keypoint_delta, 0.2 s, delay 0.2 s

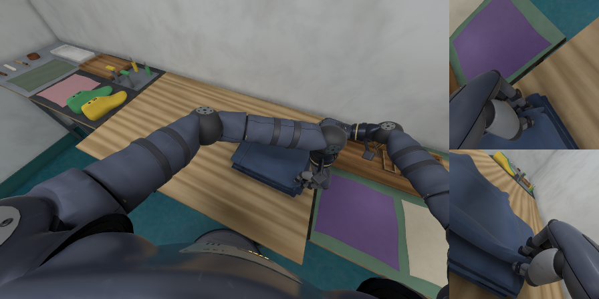R 365 524 408, -30 92 26, -81 -39 44, 2, tips 18 35 124, 22 54 127, 2 51 127, -13 47 122, -28 49 109. L 268 531 211, -35 92 16, -81 -39 45, 2, tips 13 -31 124, 21 -48 125, 4 -48 126, -13 -48 122, -28 -49 110. Base. Head 12 56. Camera 599, 0 83 56, 100 0 0

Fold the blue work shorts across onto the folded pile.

R513506495491498499499501495t502540480i496473487m503484491r500500500l500501500 L510504490504500506496497510t506462482i498521489m501513493r500502500l500500500 B500500500
